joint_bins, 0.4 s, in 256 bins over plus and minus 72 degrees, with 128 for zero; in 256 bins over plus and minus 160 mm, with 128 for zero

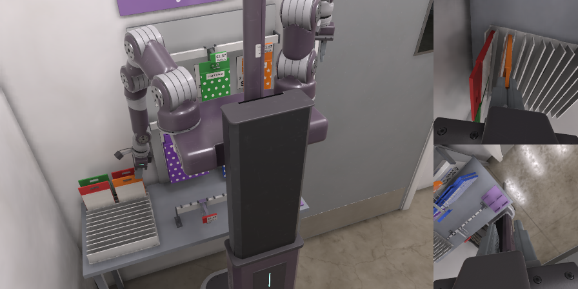R joints 45 -2 10 129 0 42 -15, 244 -375 622, 0 -1 -100, -50 -87 1, 26. L joints 21 55 76 42 -112 11 0, 357 348 191, 11 24 -96, -99 2 -11, 4. Torso joints 988. Base. Camera -819 320 1184, 76 -21 -61, -31 -95 -6

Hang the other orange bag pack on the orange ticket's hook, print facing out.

128 128 128 128 128 128 128 69 128 116 133 135 128 128 128 0 128 128 128 128
